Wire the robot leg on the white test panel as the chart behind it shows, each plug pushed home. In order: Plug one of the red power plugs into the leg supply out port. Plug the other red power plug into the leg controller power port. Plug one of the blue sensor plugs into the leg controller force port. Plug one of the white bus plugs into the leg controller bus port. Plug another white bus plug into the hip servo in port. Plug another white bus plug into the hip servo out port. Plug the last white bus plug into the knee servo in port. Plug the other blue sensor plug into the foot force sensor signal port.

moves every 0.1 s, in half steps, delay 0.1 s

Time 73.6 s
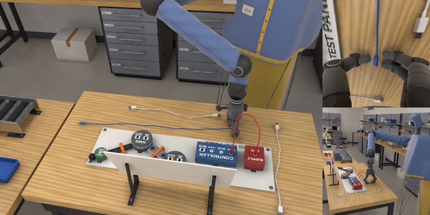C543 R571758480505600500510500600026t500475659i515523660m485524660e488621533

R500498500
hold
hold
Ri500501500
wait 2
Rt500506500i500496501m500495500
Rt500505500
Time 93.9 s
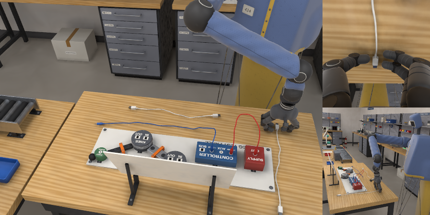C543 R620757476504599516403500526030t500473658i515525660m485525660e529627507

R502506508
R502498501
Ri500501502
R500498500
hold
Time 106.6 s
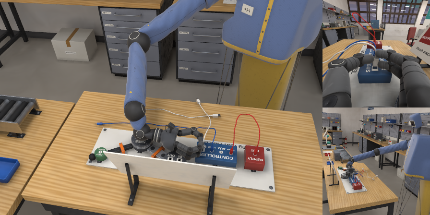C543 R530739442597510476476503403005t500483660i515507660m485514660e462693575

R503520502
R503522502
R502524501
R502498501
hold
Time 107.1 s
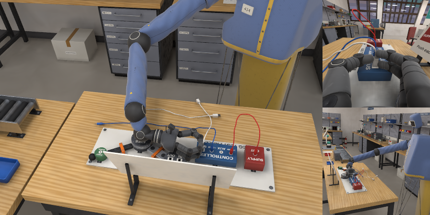C543 R530741442596511476475501403005t500483660i515507660m485514660e462693575

hold
hold
hold
hold
R502496501500500496500
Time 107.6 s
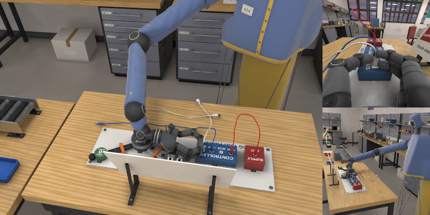C543 R530741442596511476476502403005t500483660i515506660m485514660e462693575

R502496504494500499500
R503498502493500500500
R502500501
R502504501i500481488
R503508499500500500500
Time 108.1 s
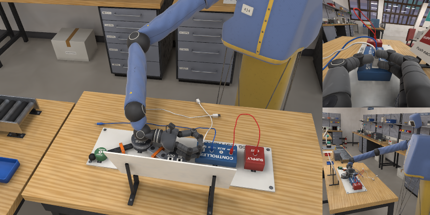C543 R530741442596510475475497403005t500483660i515506660m485514661e462694576

R503512499t500525482i500480487
R502514501
R502518501
R502522501
R503498499500500500500
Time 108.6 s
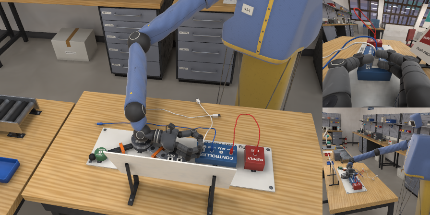C543 R530742442596510475476497403005t500483660i515507660m485514660e462694576

hold
hold
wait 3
R502498501
Rt500521486i500485490m500484490
R499498502t500508493i500501496m500497496
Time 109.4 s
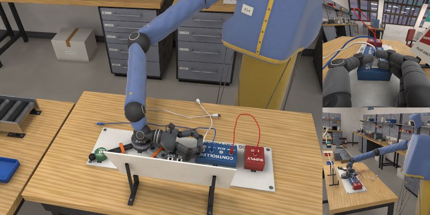C543 R530741442596510475476497403005t500483660i515507660m485514660e462694576

R496496502502500501500t500494499i500515499m500509499
R486494504t500489501i500517500m500511500
R473488507t500488501i500517501m500512500
R455478514500500500500t500493500i500509501m500507501
R437466517t500499498m500502500
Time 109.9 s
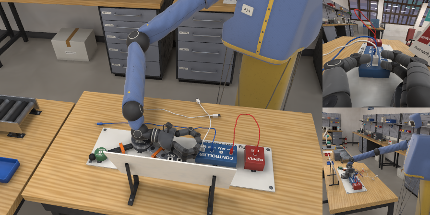C543 R526741443596510475475497403027t500474660i515522660m485524660e461692577

R425452522t500501499
R428442525496496502500
R460446530488486505500
R489450535481476510500
R518460545476470514500
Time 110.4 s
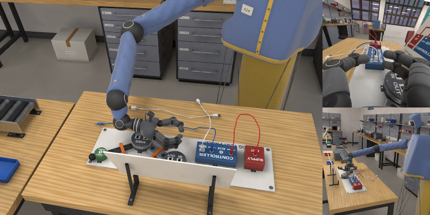C543 R508728450597511478479493403031t500473659i515526660m485526660e455678580

R533464558474466517500
R539466577474464525500
R539462589476464530500
R549460588484468537500e493350505
R564458578490476542500e498356515
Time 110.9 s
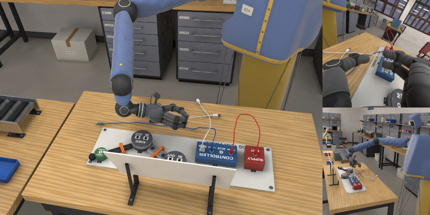C543 R515719468596527502511469406031t500473659i515526660m485526660e450649579

R585460556497488545500
R605464537506502542500
R616470527514520531500e491492527
R616470527519536520500e478528547
R604472539522550506500e466564575
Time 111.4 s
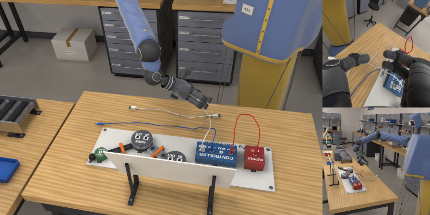C543 R539710482580559507524478406031t500473659i515526660m485526660e448628587

R589472546522556494500e464578590
R567476543518552489500e471570587
R547482534513540489500e481550570
R528490519508524491500
hold
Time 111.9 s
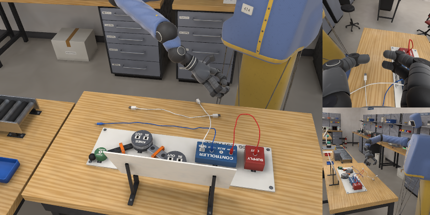C543 R559704492579559482480496402031t500473659i515526660m485526660e441642606

hold
hold
hold
B501497501
B502492504
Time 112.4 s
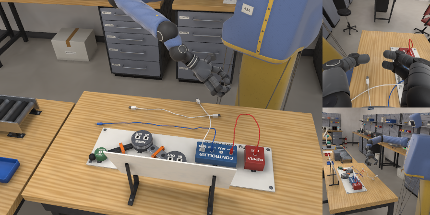C543 R560704492579557479476498403031t500473659i515526660m485526660e441644608

B504487507
B506482509
B508477512
B510472515
B511467517
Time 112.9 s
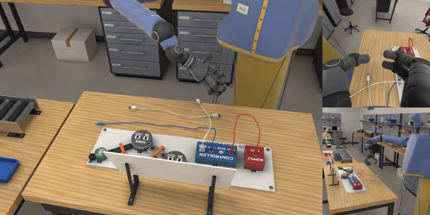C543 R556704494580557482479498402031t500473659i515526660m485526660e433644607

B513462519
B514459520
B515456522
B516453524
B517451525
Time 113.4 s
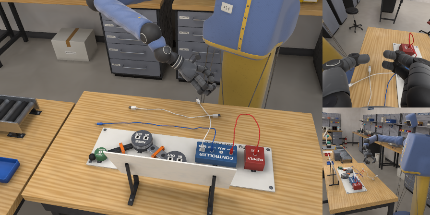C543 R544704497581557488487498401031t500473659i515526660m485526660e413644600

B518448526
B519447527
B519446527
B519445527
B519445528
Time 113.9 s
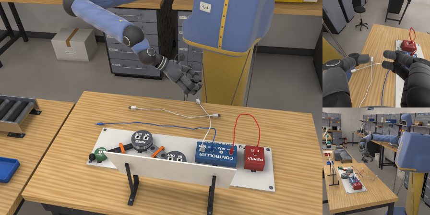C543 R528704499582557496497498400031t500473659i515526660m485526660e387644588

B518447527
B518448527
B518449526
B517451524
B516454523
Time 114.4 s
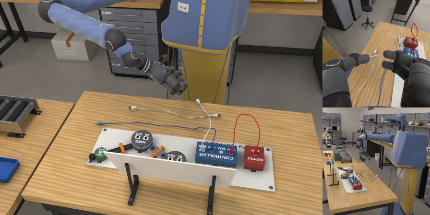C543 R512704500582557504507498400031t500473659i515526660m485526660e362644574

B514458521
B513462519
B512466517
B510471515
B508475513
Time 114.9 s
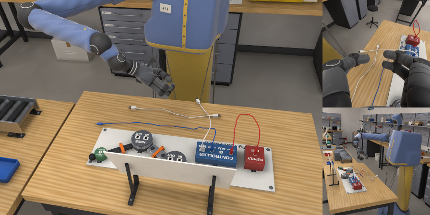C543 R499703499581557511515498401031t500473659i515526660m485526660e344644561

B507479510
B505485507
B503491505
hold
hold
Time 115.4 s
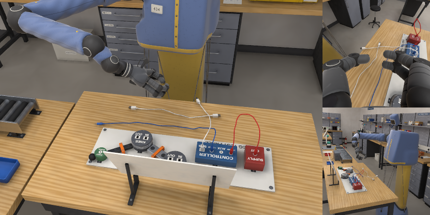C543 R493704499581557514518498402031t500473659i515526660m485526660e336644555

hold
hold
hold
R517508507479494504500
R532520516456486509500
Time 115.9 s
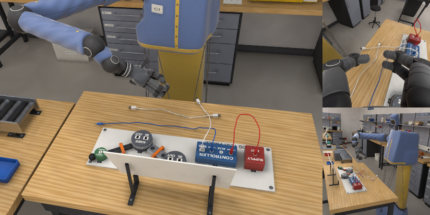C543 R493704499581557514518498402031t500473659i515526660m485526660e336644555

R539534532439476514500e509478484
R533548547433464517500e514480483
R520556562430452517500e507490488
R507560573434444515500e502496497
R501558574435436513500e501502498
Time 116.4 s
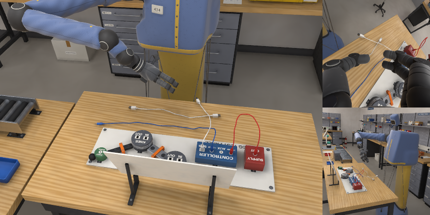C543 R500715508571570500547452426031t500473659i515526660m485526660e340640551

R503550566438432511500e503506495
R509536556439430509500e510502490
R515526546442430508500e517496482
R523518536443428507500e521492475
R526510527443428507500
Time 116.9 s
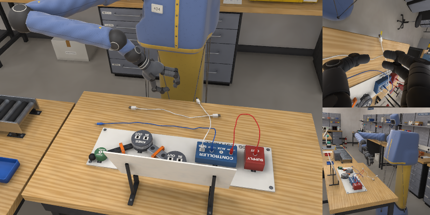C543 R502729526565576500576436514031t500473659i515526660m485526660e344640545

R530502515443428507500
R536498509446426506500
R542494499446428506500e546472455
R545492494446428506500e555466453
R548492488446426506500e559468453
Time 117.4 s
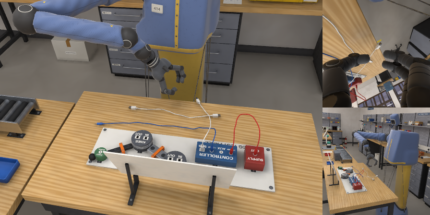C543 R510729528560580501547463580031t500473659i515526660m485526660e354636536

R549492482446426506500e565466454
R552496477447426509500e575464451
R553498475447426511500e577462450
R554502471449426512500e582460453
R554506471451426513500e592456456
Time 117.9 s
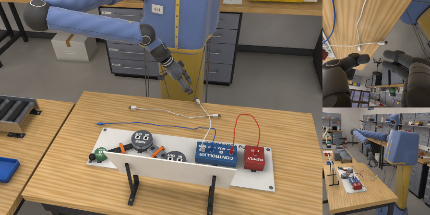C543 R523728523553585500480513597031t500473659i515526660m485526660e374625521

R553514473453426517500e601454457
R549520475458426522500e609454459
R542528483464426526500e625450463
R535536490469426530500e634446468
R527538502478428534500e641450475
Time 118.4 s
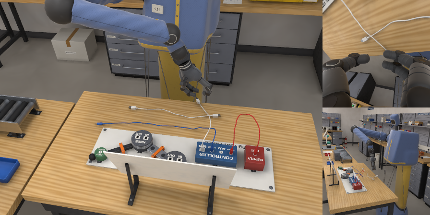C543 R536734515538593497419534548031t500473659i515526660m485526660e405612509

R519540511488430537500e644454481
R508540518501434538500e645466489
R500542523509440537500e637480494
R497542526510458527500e601500496
R497540526509476517500
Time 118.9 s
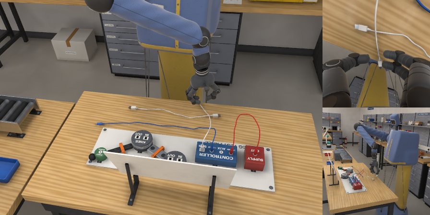C543 R539746518505600506402506484031t500473659i515526660m485526660e444601504

R495524518505490507500
hold
hold
hold
hold
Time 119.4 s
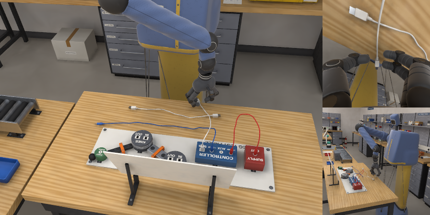C543 R538752522497599510404500473031t500473659i515526660m485526660e452603504

hold
hold
R499500502
hold
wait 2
R501498503
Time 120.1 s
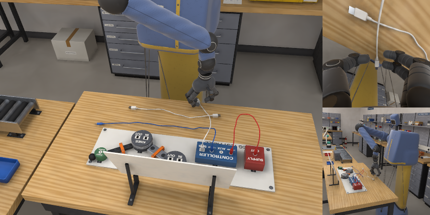C543 R538752522497599510404500473031t500473659i515526660m485526660e452603504

R500502504
R498504508500498500500
R495504509
R495504509
R497506510500498500500
R497506510
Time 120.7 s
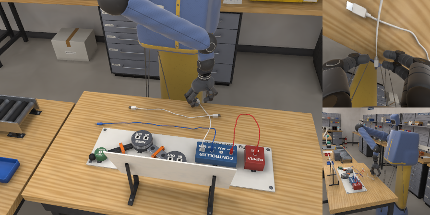C543 R537753523497599510404500472031t500473659i515526660m485526660e452605503

R497506510
R497506510499498502500
R498506508
R498506508
R498506508
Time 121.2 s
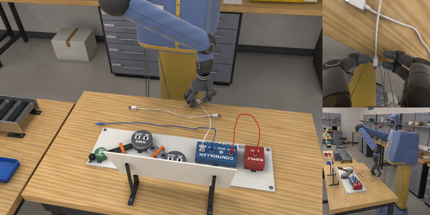C543 R536755525496599510404499470031t500473659i515526660m485526660e453605503

R498506508
R498506508
R500506507
R500506507
R498508508
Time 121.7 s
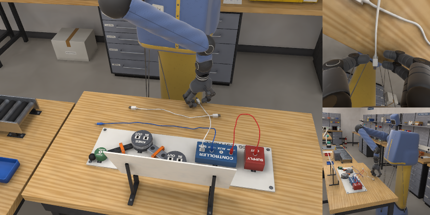C543 R535757527496599510404500470031t500473659i515526660m485526660e453607503

R502498501i500500501
hold
hold
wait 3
R499498502t500505500i500495500m500495500
hold
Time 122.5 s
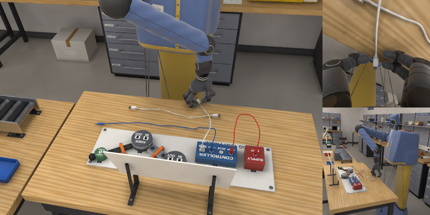C543 R535758527496599510404499470031t500473658i515526660m485526660e453607503

Ri500495500m500495500
Rt500503500i500495500m500495500
Ri500495500m500495500
Rt500503500i500495500m500495500
Rt500503500i500495500m500495500
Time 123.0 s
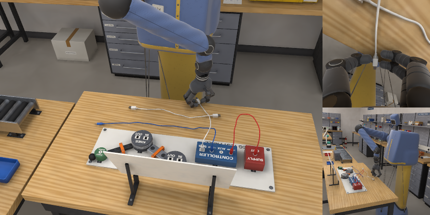C543 R535758527496599510404499470018t500479659i515518660m485519660e453607503

Rt500504500i500495500m500495500
Rt500504500i500495500m500495500
Rt500499500i500495500m500498500
R502500501t500500499i500499499
Rt500508496i500494497m500493497
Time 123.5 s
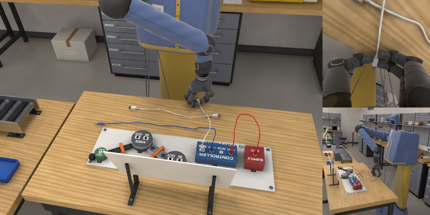C543 R535758527496599510404499470009t500482659i515512660m485513661e453607503

Rt500515492i500490494m500488494
R501500503t500518489i500487492m500485491
Rt500518489i500486492
R499500502i500487493
Rm500485492
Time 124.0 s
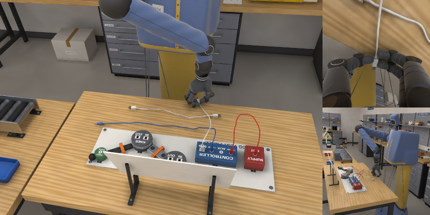C543 R535758527496599510404499470006t500483658i515510659m485513660e453608503

Ri500487493
R502502501
hold
hold
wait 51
R500492500
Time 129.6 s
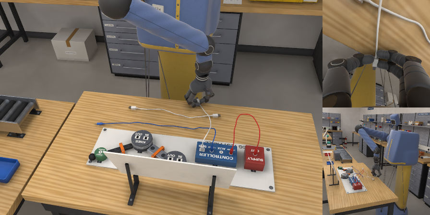C543 R535758527496599510404500470005t500483658i515510659m485513660e453608502

R497466489
R494434478498500499500
R487406467498500496500
R476392458495498493500
R461410455484494484500e406416539
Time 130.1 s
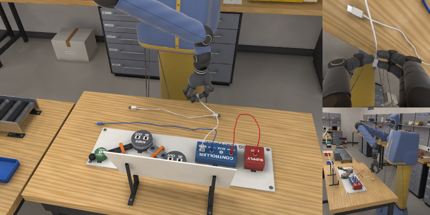C543 R532742521498600508405501470005t500483658i515510659m485513660e446598505

R448432450474490473500e379428546
R437456450470490471500e359468541
R431472447466492471500e345498538
R432484442463496472500
R433486432459498474500
